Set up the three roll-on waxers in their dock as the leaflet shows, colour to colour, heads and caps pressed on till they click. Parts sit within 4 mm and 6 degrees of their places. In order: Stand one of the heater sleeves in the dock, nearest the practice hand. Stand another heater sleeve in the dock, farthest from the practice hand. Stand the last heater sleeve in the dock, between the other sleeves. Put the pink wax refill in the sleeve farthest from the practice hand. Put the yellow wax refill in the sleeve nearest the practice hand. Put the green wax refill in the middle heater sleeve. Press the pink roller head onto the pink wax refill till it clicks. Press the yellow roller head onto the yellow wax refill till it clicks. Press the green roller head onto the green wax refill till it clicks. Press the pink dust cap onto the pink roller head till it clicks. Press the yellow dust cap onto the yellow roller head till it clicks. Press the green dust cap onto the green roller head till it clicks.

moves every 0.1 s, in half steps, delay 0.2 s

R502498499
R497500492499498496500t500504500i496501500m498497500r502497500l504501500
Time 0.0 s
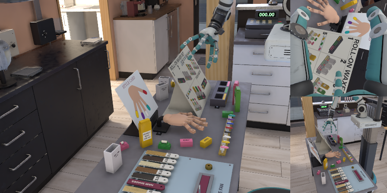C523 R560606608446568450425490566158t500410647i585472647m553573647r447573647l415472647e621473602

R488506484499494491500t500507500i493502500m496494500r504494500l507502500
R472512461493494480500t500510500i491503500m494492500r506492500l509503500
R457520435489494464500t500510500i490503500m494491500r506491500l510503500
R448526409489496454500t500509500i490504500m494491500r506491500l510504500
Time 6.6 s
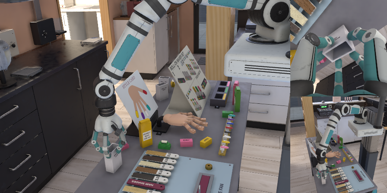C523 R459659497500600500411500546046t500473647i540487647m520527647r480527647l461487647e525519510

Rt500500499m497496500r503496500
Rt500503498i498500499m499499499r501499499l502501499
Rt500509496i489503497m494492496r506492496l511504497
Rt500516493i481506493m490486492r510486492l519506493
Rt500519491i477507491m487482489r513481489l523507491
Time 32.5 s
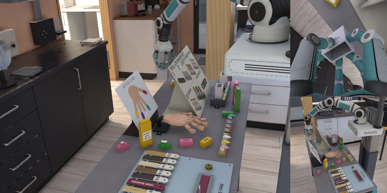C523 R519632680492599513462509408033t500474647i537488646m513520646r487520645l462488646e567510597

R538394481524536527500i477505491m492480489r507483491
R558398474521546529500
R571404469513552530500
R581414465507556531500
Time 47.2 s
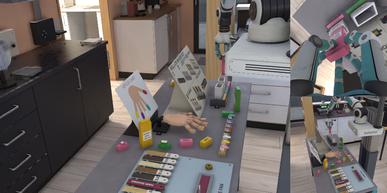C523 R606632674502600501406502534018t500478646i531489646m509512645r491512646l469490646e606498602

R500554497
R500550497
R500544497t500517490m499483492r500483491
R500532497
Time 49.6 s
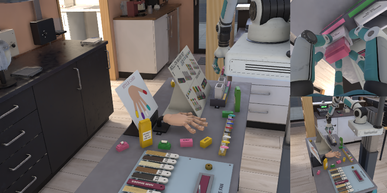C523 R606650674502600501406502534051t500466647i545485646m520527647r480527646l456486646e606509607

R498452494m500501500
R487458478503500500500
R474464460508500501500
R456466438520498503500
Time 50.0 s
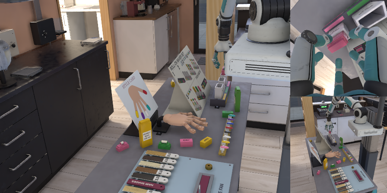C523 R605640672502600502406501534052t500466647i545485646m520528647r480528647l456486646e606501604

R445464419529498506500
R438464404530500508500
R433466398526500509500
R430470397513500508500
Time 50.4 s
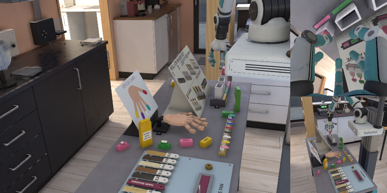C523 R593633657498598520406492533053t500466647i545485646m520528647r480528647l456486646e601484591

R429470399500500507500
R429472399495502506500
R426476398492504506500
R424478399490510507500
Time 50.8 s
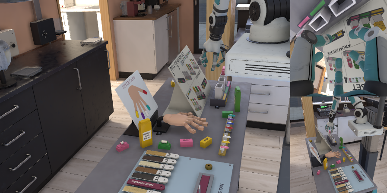C523 R578626635493597525407485533053t500466647i545485646m520528647r480528647l456486646e594473578

R424480399489514508500
R423484398489518508500
R421486399490520510500
R421490399490522510500
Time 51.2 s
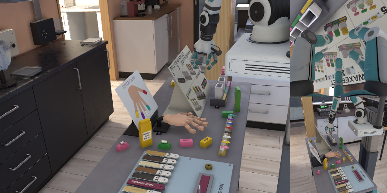C523 R561622613490598520411482543053t500466647i545485646m520528647r480528647l456486646e587467565

R420494400488524511500
R418500401487524509500
R417504402487524509500
R415508401489524508500
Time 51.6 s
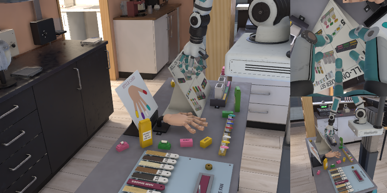C523 R544621592486598515422480559053t500466647i545485646m520528647r480528647l456486646e580465555

R414510402487524506500
R413516404487524506500
R414522406487524506500
R413528407489522505500
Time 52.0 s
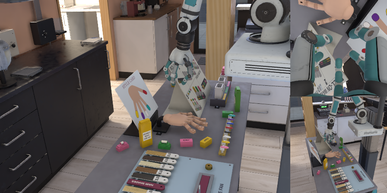C523 R524624568483598509436482575053t500466647i545485646m520528647r480528647l456486646e570467547

R412530410490518502500
R412536410489514495500
R413540412488512486500
R418546418491508480500
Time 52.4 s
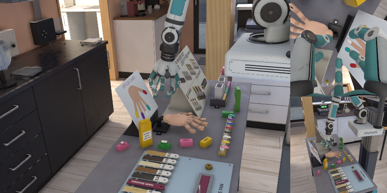C523 R507631551484599505446487583053t500466647i545485646m520528647r480528647l456486646e555474539

R428548429494502477500
R449542445496500483500
R472532464497500492500
R490518482
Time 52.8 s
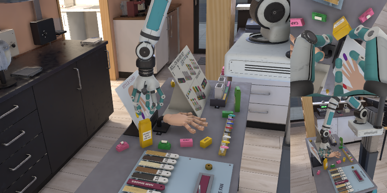C523 R492641535499600501448499585053t500466647i545485646m520528647r480528647l456486646e540488532

hold
hold
hold
hold
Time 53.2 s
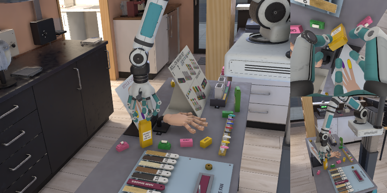C523 R491643533500600500448500585053t500466647i545485646m520528647r480528647l456486646e538490530

hold
R502498503
R503500505
hold
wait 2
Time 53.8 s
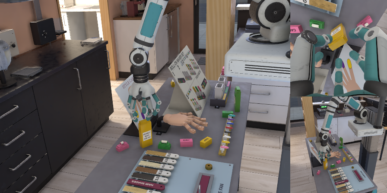C523 R491644533500600500448500585053t500466647i545485646m520528647r480528647l456486646e538490531

R504514502500502500500t500503500i497501500m498497500r501497500l502501500
R505530504t500505500i496501500m497496500r502496500l504501500
R505540504500502500500t500505500i496501500m497496500r503496500
R502540503t500505500i496501500m497496500r503496500l504501500
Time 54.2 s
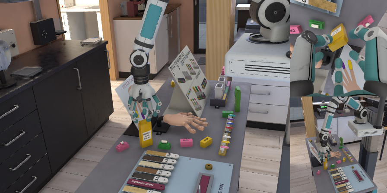C523 R491647534500600500448500586048t500468647i543486646m519526647r481526647l457486646e536493531

R503530500t500505500i496502500m497496500r503496500l504501500
R503518500t500505500i496502500m497496500r503496500l504501500
Rt500505500i496502500m497495500r503496500l504502500
Rt500505500i496501500m497495500r503496500l504502500
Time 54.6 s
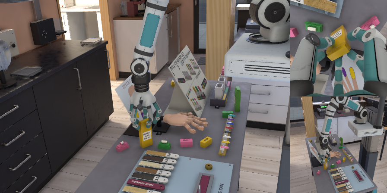C523 R491654534500600500449500586037t500474647i538488646m516522647r484522647l462487646e533498531

Rt500505500i496501500m497495500r503496500l504502500
Rt500505500i496501501m497495500r503496500l504501501
Rt500505500i496501501m496495500r503496500l504501501
Rt500500499i498500500m499499499r500499499l504501500
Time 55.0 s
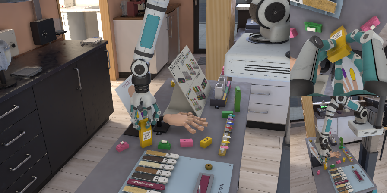C523 R491654534500600500449500586026t500480647i534489647m513517647r487518647l466489646e533498531

Rt500500499i500500499l506502500
Rt500506497i493502497m496493496r504494497l506502498
Rt500513495i484505494m490486492r509487493l513504494
R504486502t500517492i477507491m487481488r513482489l519506491
R507468503l520506491
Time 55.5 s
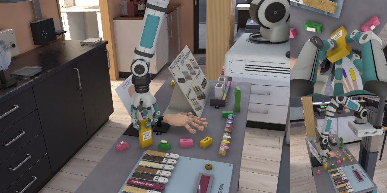C523 R491654534500600500449500586024t500480647i533489647m511516647r488517646l469490647e533498531

R513440508500500507500r510484490l520506491
R527418518502500513500t500517491m490482488l520506490
R550410536502500520500t500518490i476507489m489480487r509482488l523507489
R570416551504498524500
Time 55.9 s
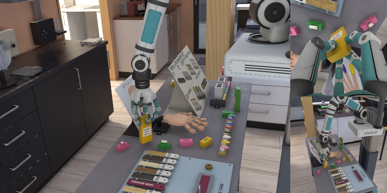C523 R492645535496600500449498586020t500481647i532490647m509515646r491515646l469490647e540488532

R582432565507492517500l522506489
R588448573506488505500m490479487
R591462578505486494500
R592470582504482485500
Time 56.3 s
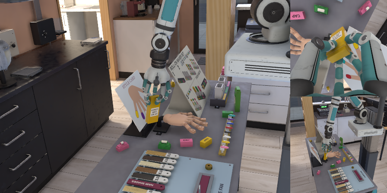C523 R507629547482598504446487584020t500481647i532490646m509515646r491515646l470491646e559472538

R591478585502480482500i476506489r508481489
R591484588500480483500
R592488589501478487500
R592490592501476492500m491479487r507481489l523506489
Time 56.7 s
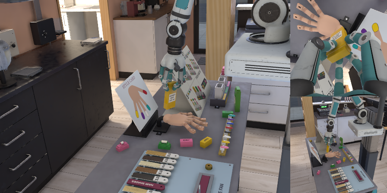C523 R527623564491600503435492575020t500481647i532490646m509515646r491515646l470490646e570467546

R592492592505476497500
R590494590510476500500
R590496590513476501500
R589496592514478500500m492478487
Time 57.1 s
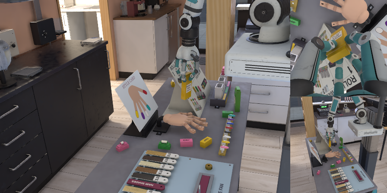C523 R546621584494600504422493563020t500481647i532490646m509515646r491515646l470490646e581465555

R589496592513478498500
R589496592511480495500
R588496594501482492500
R587496596491482487500m493478487r506481489
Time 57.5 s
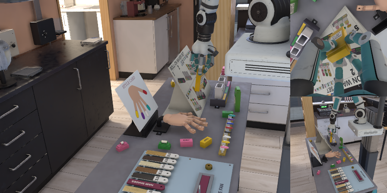C523 R565621604492599512413487548020t500481647i532490647m510515647r491515646l470490646e590465562

R583500591484484487500
R576506581483488490500
R557516560488494494500
R535520536493498497500
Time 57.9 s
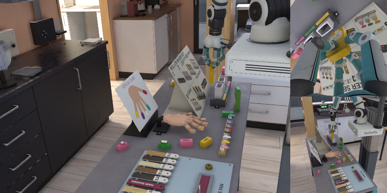C523 R583620623498600504407497537020t500481647i532490647m510515647r491515646l470490646e598470573

R516512516r505481490
hold
R500498497502500499500
Rm494478488r504481490
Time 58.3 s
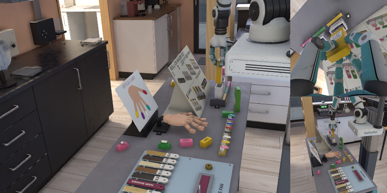C523 R590624630500600499406500535020t500481647i532490647m510515647r491515646l470490646e599473579

R499500498
R500506497
R501512494499502498500
R501518494
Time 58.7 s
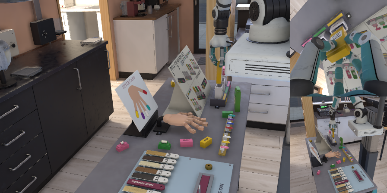C523 R590624630500600500406500535020t500481647i532490647m510515647r491515646l470490646e599474579

R500520497500502500500
R500520500t500519489i475506488m495478487r503481490l523506488
R502524499
R500532497
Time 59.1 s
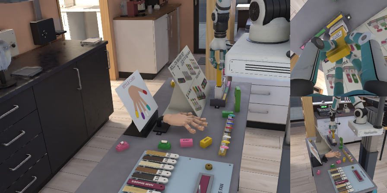C523 R590628629501600499407501537020t500481647i532490647m510515647r491515646l470490646e598476582

R499542498
R500550500
R502554499m496479488
R502552499
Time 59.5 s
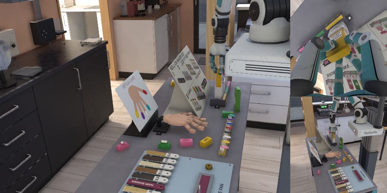C523 R590637629501600499407501537020t500481647i532490646m510514647r490515646l470490646e597483589

R500548497
R500536497r502482491l524506488
R500524497
R500512497
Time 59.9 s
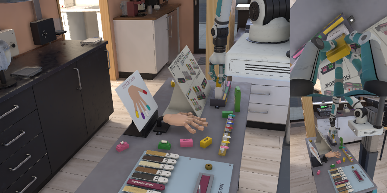C523 R590648629501600499407501537020t500481647i532490646m510514647r490515646l470490646e596491596

hold
hold
Rt500495499i505499500m502503500r498503500l496499499
Ri504499499
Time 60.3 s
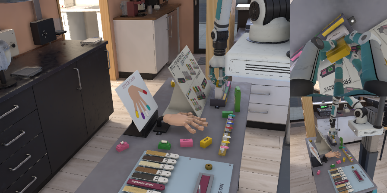C523 R590650629501600499407501537020t500481647i532490646m510514646r490514646l470490646e595491596

Rt500495499
Rt500494499i504498500m503503500r497503500l495499500
Rt500494499i507498501m503503500r497503500l494498501
Rt500491501i507497501m503503500r497503500l493498501
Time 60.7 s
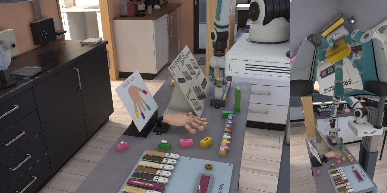C523 R590651629501600499407501537028t500475646i536489646m512517646r489517646l466489645e595492597

Rt500492502i507498501m503503500r497503500l493497501
Rt500495501m502503499r497504499l494498500
Rm503504499r497504500
Rm503504500r496505501l497499500
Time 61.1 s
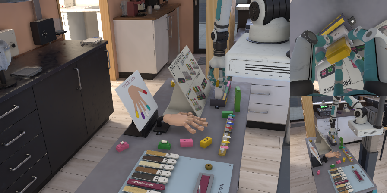C523 R590651629501600499407501537041t500466647i543486647m515520646r485521645l458486646e595492597

Rm504505501r495506501
Rm504505501r496505501
Rm503504501
hold
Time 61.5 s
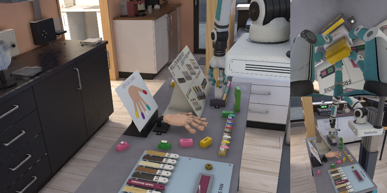C523 R590651629501600499407501537050t500465646i544486647m519525646r481527646l456485646e595492597

R500500497
hold
hold
R500498497
hold
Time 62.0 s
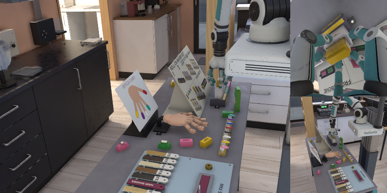C523 R590651629501600499407501537053t500465646i544486647m520528647r480528646l455485646e595492597

hold
R502482499
R502464499
R502454499
R504452495
R512458482503496500500
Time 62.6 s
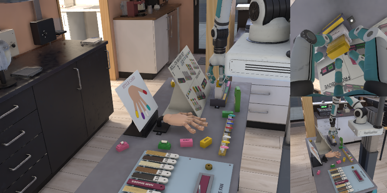C523 R590645629501600499407501537053t500465646i544486647m520528647r480528646l455485646e596487593

R523468467508492501500
R541478444513486501500
R555486425513478501500
R558504420503476500500
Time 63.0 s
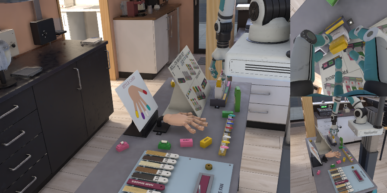C523 R595638622500600505405498531053t500465646i544486647m520528647r480528646l455485646e600479586

R558520425490478497500
R542528446486484498500
R525526466490492500500
R510514483
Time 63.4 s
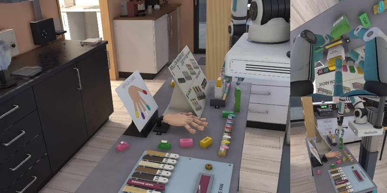C523 R606641607500600502401499515053t500465646i544486647m520528647r480528646l455485646e607479586

R503504493
hold
hold
hold
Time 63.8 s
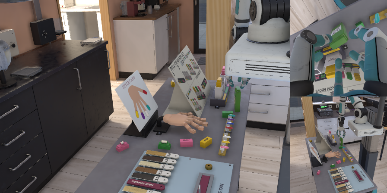C523 R607643605500600500401500514053t500465646i544486647m520528647r480528646l455485646e608480588

hold
R500516500t500503500i496501500m498497500r502498500l503501500
R500534500t500504500i495502500m497496500r503497500l504502500
R500544500t500504500i495502500r503496500
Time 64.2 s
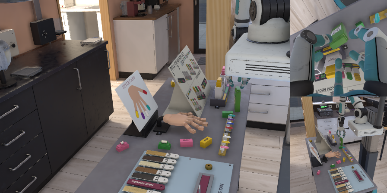C523 R607644605500600500401500514052t500466646i544486647m520527647r480528646l456485646e608481589

R499542498t500504500i495502500m497496500r502496500l504501500
R500532497t500504500i495502500m497496500r502496500l504501500
R502518499t500504500i495502500m497496500r503496500l504501500
R502508499t500504500i494501500m497496500r503496500l504501500
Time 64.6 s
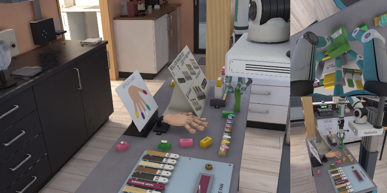C523 R607653605500600500401500514041t500471646i537488647m517523647r483524646l460487646e607489596

Rt500504500i494501500m497496500r503496500l504501500
R499498498500498500500t500504500i499500500m497496500r503496500l504501500
Rt500504500m497496500r503496500l504501500
R502498499500500500500t500504500m497496500r503496500l504502500
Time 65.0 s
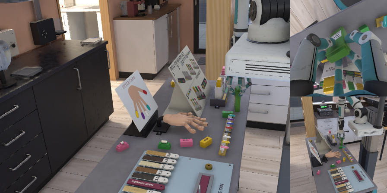C523 R607654605500600500401500514031t500476646i532489647m513518647r486519647l465488646e607490597

R502500499t500504500m497496500r503496500l504502500
Rt500500501m499499500r503496500l499500500
Rt500503498i493502498m496495497r503495497l505501498
R500498497t500509494i484505494m491488491r507489492l513504494
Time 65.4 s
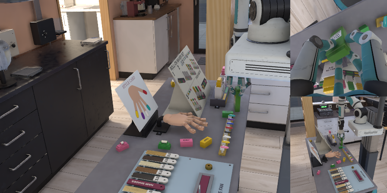C523 R607654605500600500401500514024t500479647i534489647m511516648r489516647l467489647e608490597

R499488498t500512493i482506493m490486490r508488491l516505494
R500472503i485505494m493488492
R499450516500502500500i485504494r506490494
R500430532503506500500r505490494
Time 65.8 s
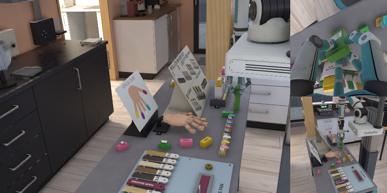C523 R607652605500600500401500514020t500479646i531490646m509514645r491514645l468490646e607488595

R501414550510508500500t500513494i483504493m493486492r506488493l517505494
R503408567520512501500t500514493i481505491m492484490r507486491l519506492
R500420580526516502500t500516492i478505490m491482489r508484490l521506491
R494436589526516502500l521506490
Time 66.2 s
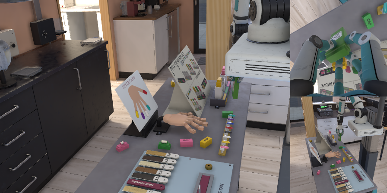C523 R607635616500600508402498520020t500479646i531490646m509514645r491514645l469490646e608475581

R483450600511516502500m492483489r507484490
R473460604492514503500t500516491
R470474597480510502500
R470486582474506501500
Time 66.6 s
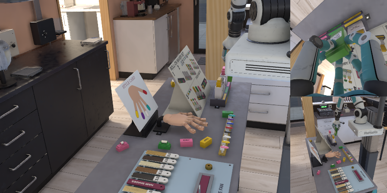C523 R604623638500599515405495531019t500479646i531490646m509514646r491514645l469490646e606472578

R473502556480504499500
R477512533490502500500m493482489r506484490l521505490
R486510512
hold
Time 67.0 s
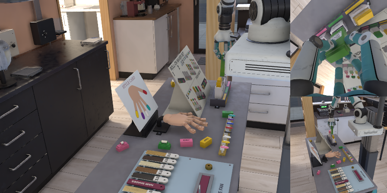C523 R598623651500600500406500535019t500479646i531490646m509514646r491514645l469490646e603480588

hold
Ri478504490m494482489r505484490
R502498499
R502506499498500497500
